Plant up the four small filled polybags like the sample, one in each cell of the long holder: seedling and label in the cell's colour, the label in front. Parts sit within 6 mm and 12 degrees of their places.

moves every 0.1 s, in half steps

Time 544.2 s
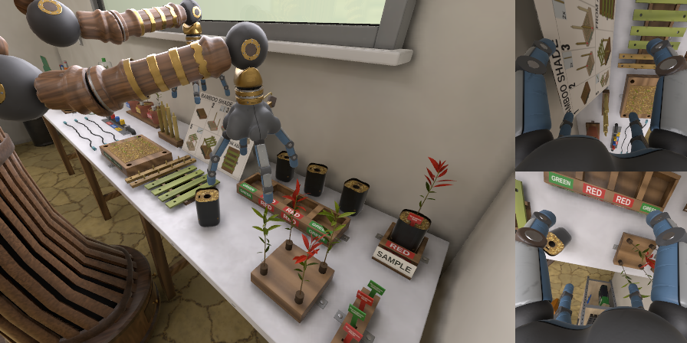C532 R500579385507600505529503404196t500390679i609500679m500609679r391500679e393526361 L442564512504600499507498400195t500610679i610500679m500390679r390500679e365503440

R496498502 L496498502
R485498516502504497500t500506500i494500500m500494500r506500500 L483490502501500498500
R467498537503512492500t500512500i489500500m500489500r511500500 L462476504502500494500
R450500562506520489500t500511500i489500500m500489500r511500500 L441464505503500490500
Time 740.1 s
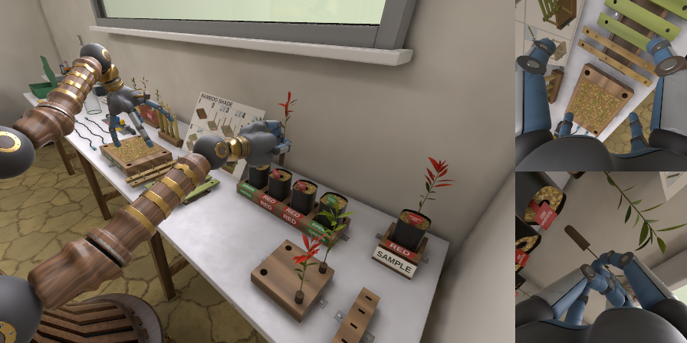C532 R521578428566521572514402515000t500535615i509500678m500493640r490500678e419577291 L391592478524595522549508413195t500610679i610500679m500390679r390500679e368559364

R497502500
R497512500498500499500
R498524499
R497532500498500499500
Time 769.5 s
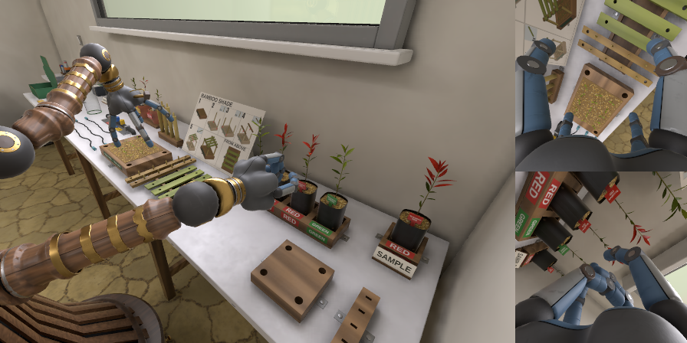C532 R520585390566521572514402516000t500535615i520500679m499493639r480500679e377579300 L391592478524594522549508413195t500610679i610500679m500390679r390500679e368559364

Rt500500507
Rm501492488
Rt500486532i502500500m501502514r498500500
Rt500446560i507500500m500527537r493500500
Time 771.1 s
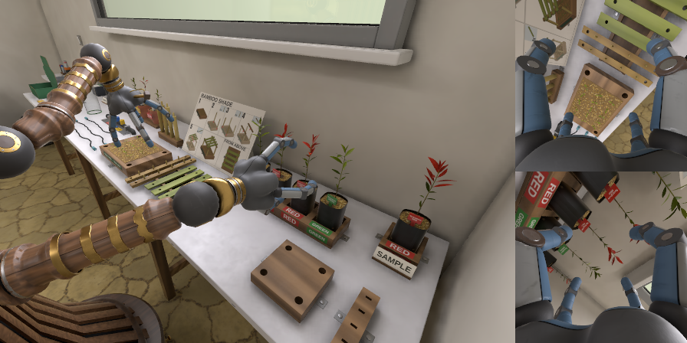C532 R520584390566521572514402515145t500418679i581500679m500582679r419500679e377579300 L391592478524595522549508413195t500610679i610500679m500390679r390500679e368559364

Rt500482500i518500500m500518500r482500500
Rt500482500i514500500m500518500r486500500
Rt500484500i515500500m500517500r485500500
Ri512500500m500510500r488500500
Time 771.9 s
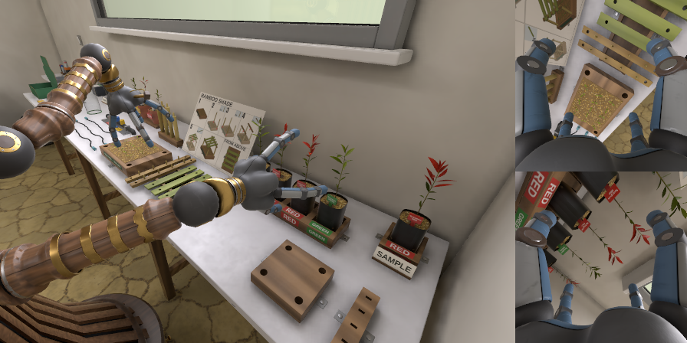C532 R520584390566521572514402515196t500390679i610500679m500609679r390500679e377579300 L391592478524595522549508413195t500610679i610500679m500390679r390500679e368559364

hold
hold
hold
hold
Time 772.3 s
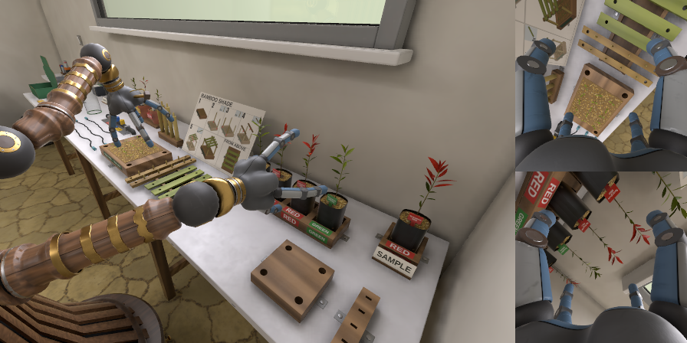C532 R520584390566521572514402515196t500390679i610500679m500609679r390500679e377579300 L391592478524595522549508413195t500610679i610500679m500390679r390500679e368559364

hold
hold
hold
hold
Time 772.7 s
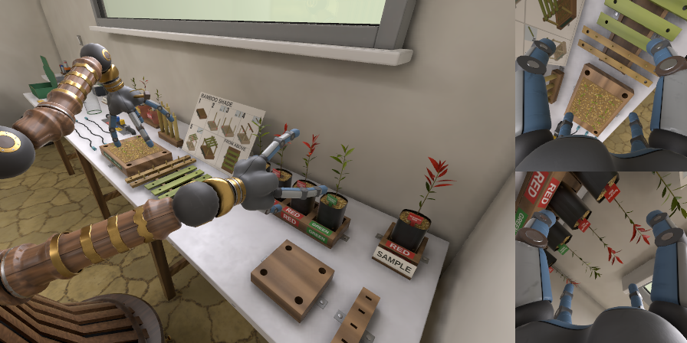C532 R520584390566521572514402515196t500390679i610500679m500609679r390500679e377579300 L391592478524595522549508413195t500610679i610500679m500390679r390500679e368559364

done
